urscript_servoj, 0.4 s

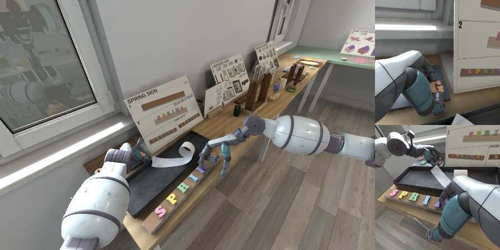R joints 36 46 -31 110 75 -55 24, 574 -117 54, -33 60 -73, 93 35 -13, 55, tips 21 6 153, 21 109 155, 8 55 93. L joints 63 31 -52 79 35 -41 68, 869 85 12, 13 -56 -82, -97 -24 1, 17, tips 25 -30 134, 26 -80 135, 9 -55 87. Torso joints 485. Base. Camera 252 227 633, 66 -46 -60, -59 -81 -3
servoj([0.6324, 0.7986, -0.5382, 1.9153, 1.3136, -0.9567, 0.4167]) # right
rq_move(137) # right
set_thumb([0.021, 0.006, 0.153]) # right
set_index([0.021, 0.109, 0.155]) # right
set_middle([0.008, 0.055, 0.093]) # right
servoj([1.0929, 0.5329, -0.9139, 1.3868, 0.6173, -0.7162, 1.1802]) # left
rq_move(218) # left
set_thumb([0.025, -0.030, 0.134]) # left
set_index([0.026, -0.080, 0.135]) # left
set_middle([0.009, -0.055, 0.087]) # left
set_torso([0.485])
set_base([0.000, 0.000, 0.0000])

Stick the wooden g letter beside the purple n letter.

servoj([0.6453, 0.7990, -0.5437, 1.9100, 1.3142, -0.9785, 0.4313]) # right
rq_move(132) # right
set_index([0.018, 0.114, 0.154]) # right
set_middle([0.009, 0.055, 0.094]) # right
servoj([1.0960, 0.5299, -0.9136, 1.3810, 0.6175, -0.7159, 1.1789]) # left
rq_move(250) # left
set_thumb([0.024, -0.034, 0.132]) # left
set_index([0.027, -0.072, 0.132]) # left
set_middle([0.009, -0.055, 0.081]) # left
set_base([0.000, 0.000, -0.0004])
